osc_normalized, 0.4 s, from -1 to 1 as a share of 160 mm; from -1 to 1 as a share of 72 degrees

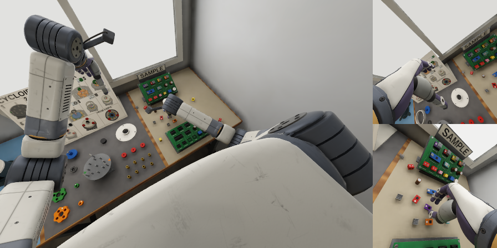R 548 -198 46, 0 0 -100, 96 -29 0, 23, tips 15 28 124, 24 66 125, 6 66 125, -10 41 66, -21 39 59. L 610 19 335, 0 0 -100, -100 0 0, 96, tips 15 12 123, 21 -106 124, 4 -106 125, -13 -107 122, -28 -104 102. Base. Camera 108 -36 689, 44 -27 -86, -53 -85 0

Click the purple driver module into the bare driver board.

[0.007, 0.004, -0.141, 0.000, -0.001, -0.010, 0.53, 0.000, 0.000, 0.000, 0.000, 0.000, 0.000, 0.000, 0.000, 0.000, 0.000, 0.000, 0.000, 0.000, 0.000, 0.000, 0.000, 0.000, 0.000, 0.000, 0.000, 0.000, -1.00, 0.000, 0.000, 0.000, 0.000, 0.000, 0.000, 0.000, 0.000, 0.000, 0.000, 0.000, 0.000, 0.000, 0.000, 0.000, 0.000, 0.000, 0.000]
